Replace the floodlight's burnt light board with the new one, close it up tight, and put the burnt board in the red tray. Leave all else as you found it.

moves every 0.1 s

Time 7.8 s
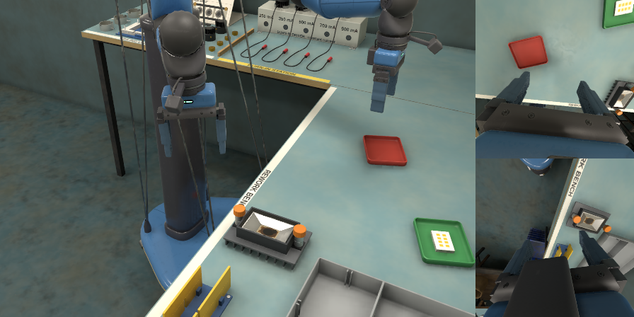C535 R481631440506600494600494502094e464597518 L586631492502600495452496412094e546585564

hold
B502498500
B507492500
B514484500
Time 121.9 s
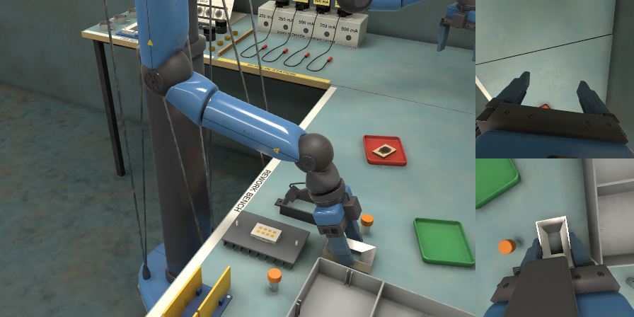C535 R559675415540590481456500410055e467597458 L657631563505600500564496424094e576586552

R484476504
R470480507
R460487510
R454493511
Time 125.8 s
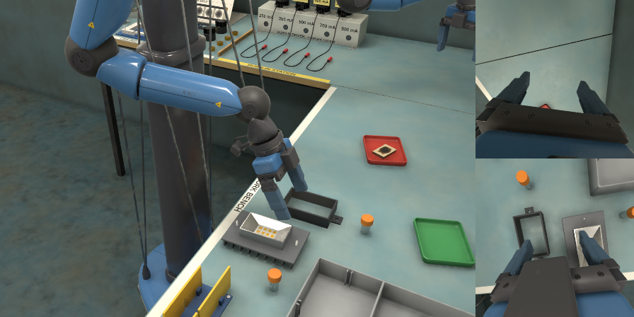C535 R533664441540590480456500410094e433588459 L657631563505600500564496424094e576585552

R529504529
R520508521500500500500
R511507512
hold
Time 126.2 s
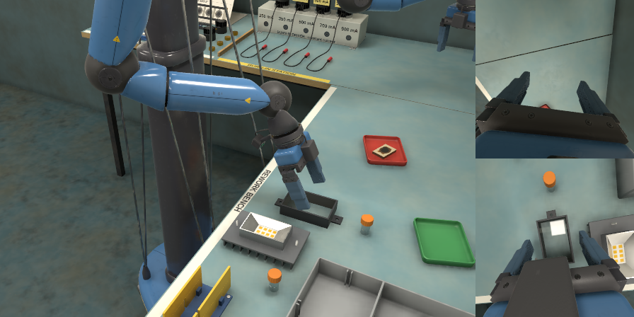C535 R543666450539590480456499410094e443592452 L657631563505600500565496424094e576585552

hold
hold
R500506499
R500513499
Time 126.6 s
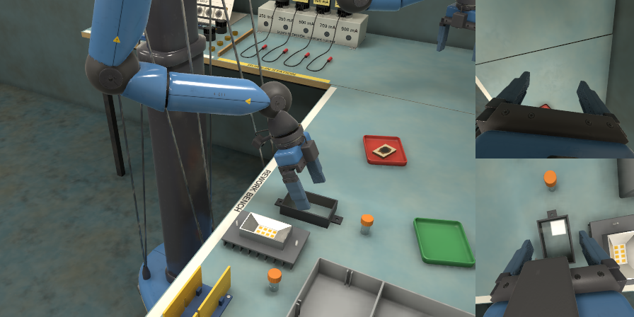C535 R542668450539590480456500410094e443592452 L656631563505600500564496424094e576585552

R500515500
R500515500
R499512500
R499507500500500499460
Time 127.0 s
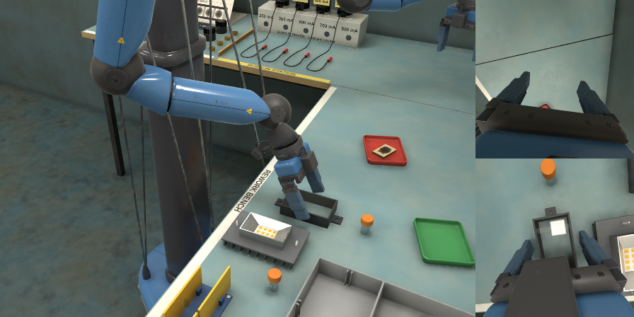C535 R542674450539590480456500410094e445592452 L657631563505600500565496424094e576585552

R499504500500500499460
R500502500500500500460
R500501500
hold
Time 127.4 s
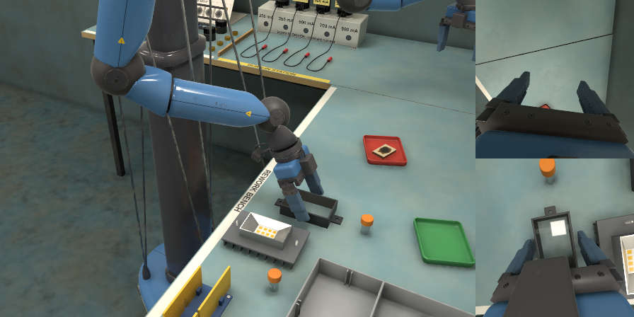C535 R542675450540589480456500410081e446593452 L657631563505600500564496424094e576585552

R500500500500500500460
R500499500500500500490
R500499500500500500490
R500500500500500500490
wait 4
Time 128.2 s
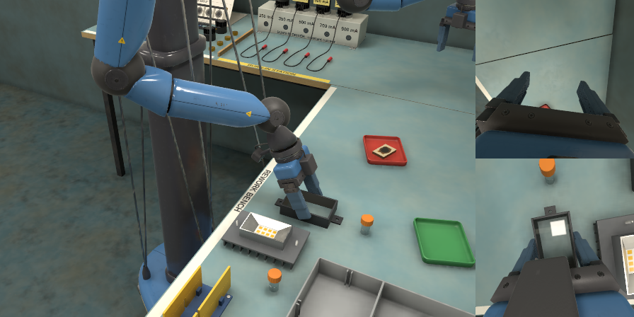C535 R542675450540589480456500410071e446593452 L657631563505600500564496424094e576585552

R499488500
R497476498
R487473488
R476476476
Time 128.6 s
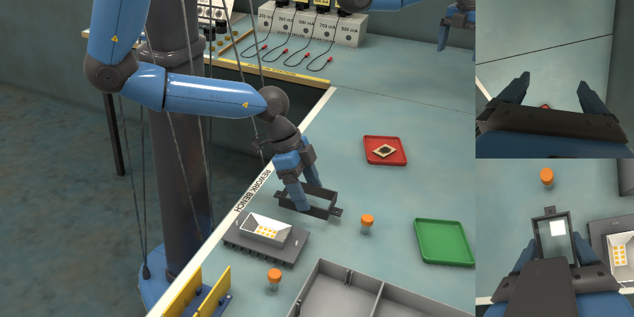C535 R540667448540590480456500410071e440591453 L657631563505600500565496424094e576585552

R468483469
R466489467
R468493470
R472495473
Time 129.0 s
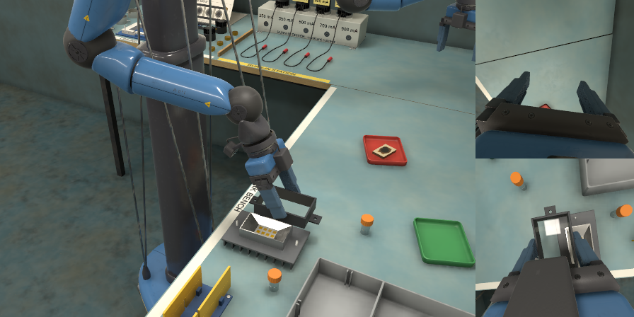C535 R526661434540589481456500410071e430585470 L656631563505600500564496424094e576585552

R477497476
R482501481
R488503488
R494502495
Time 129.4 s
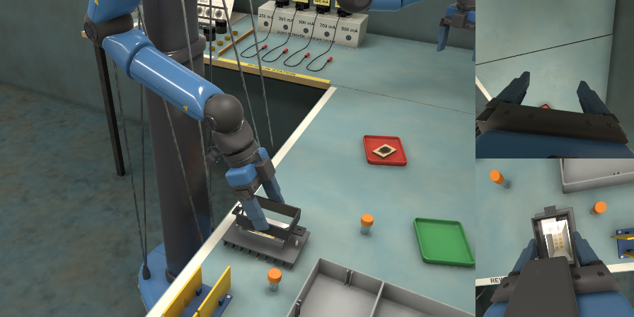C535 R518661426540589480456500410071e436583486 L657631563505600500565496424094e576586552

hold
hold
hold
R500503500
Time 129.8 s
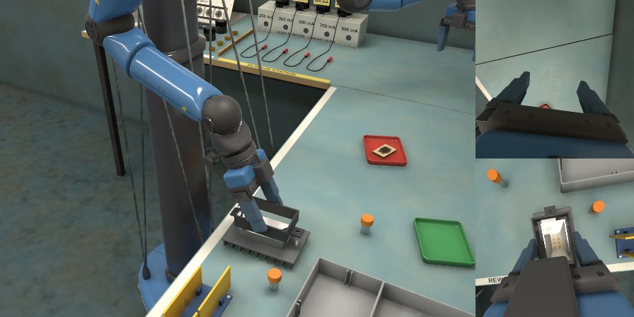C535 R517662426540589480456500410071e436583487 L657631563505600500564496424094e576585552

R500508499501500501500
R499512499
R499515500500500500500
R500513500
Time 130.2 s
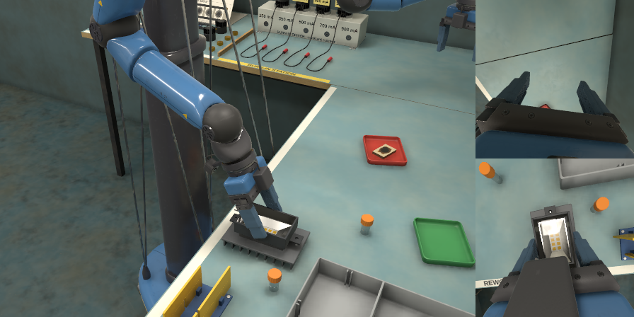C535 R517667426539590481456500410071e438584486 L657631563505600500564496424094e576585552

R500509500
R500505500
R500503501
hold
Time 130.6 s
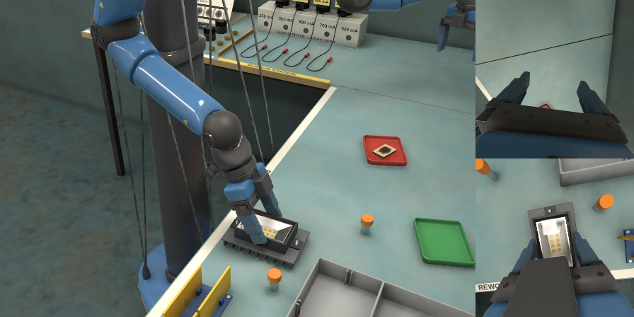C535 R517670426540590480456500410071e438585485 L657631563505600500564496424094e576585552

R499501500
hold
hold
R500501500501500501516
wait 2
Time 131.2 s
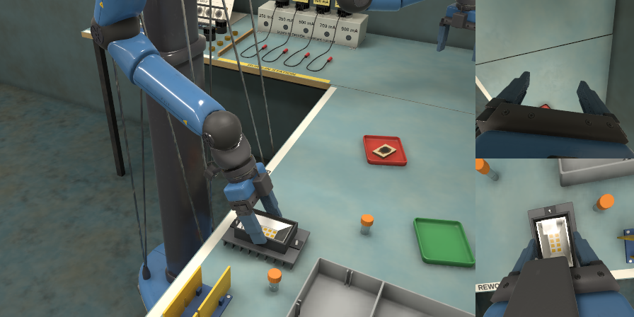C535 R517670426540590480456500410071e439585485 L657631563505600500564496424094e576585552

hold
hold
hold
R500498500
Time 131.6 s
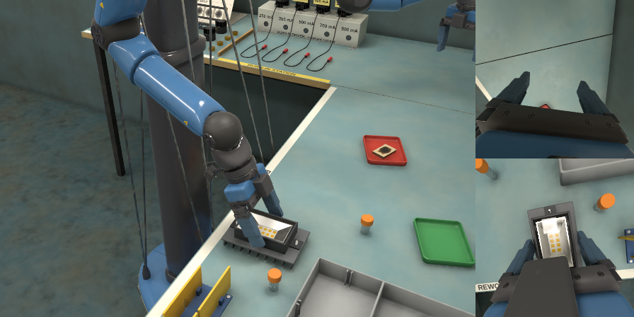C535 R517670426539590481456500410087e439585485 L657631563505600500564496424094e576586552

R500489500
R501481501500500500460
R512482503499496504460
R525487504499492508460
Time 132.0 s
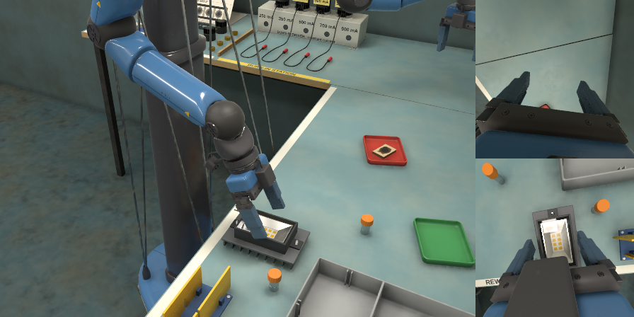C535 R519664427538591481458498409087e436585483 L657631563505600499564496424094e576585552

R538493505500489510500
R546498506501487511461
R550500507501486512500
R550500508502485512500
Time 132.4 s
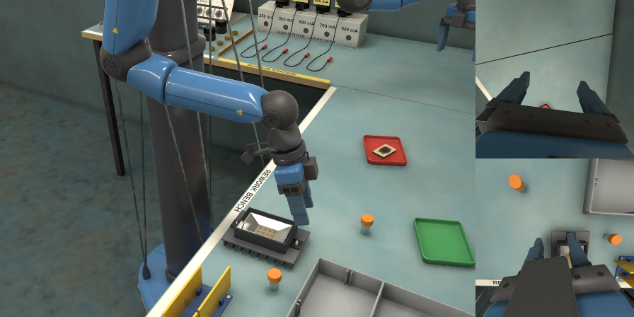C535 R535662429527595486474494404048e449593464 L656631563505600500564496424094e576585552

R550499508502485512500
R549499508503486511500
R546499508503486510500
R541500507504486510500
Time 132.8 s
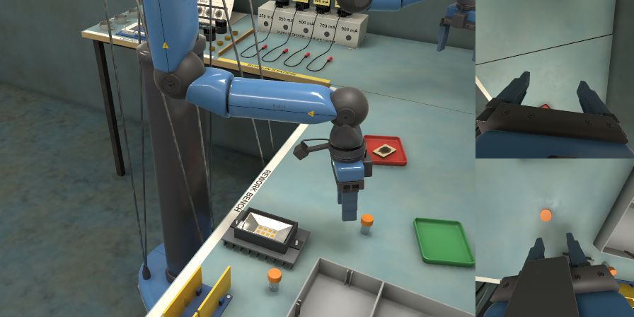C535 R557662432512599494497494400046e477597455 L657631563505600500565496424094e576586552

R531504505504487509500
R520507503503490507500
R509505502502494503500
hold
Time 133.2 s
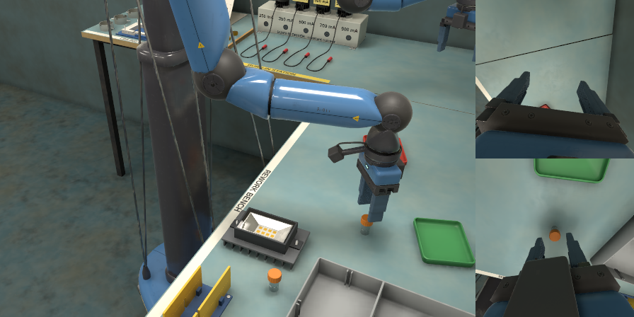C535 R570665434500600500515500401045e492594451 L657632563505600500564497424094e576586552

R499499500
hold
R500501500
R500506500
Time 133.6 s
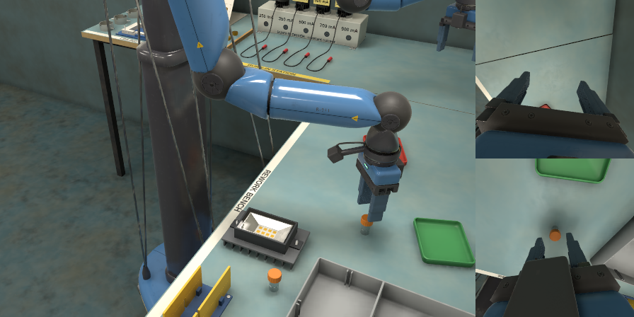C535 R569665434500600500516500401045e492594451 L656631563505600500564496424094e576585552

R500511500
R499513500
R499512500
R499509500
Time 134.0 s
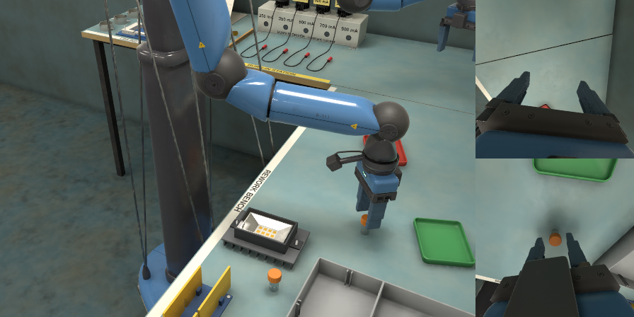C535 R569670434500600500516500401045e493594451 L657631563505600500564496424094e576585552

R500506500500500500460
R500504500500500500460
R501502500500500500460
hold
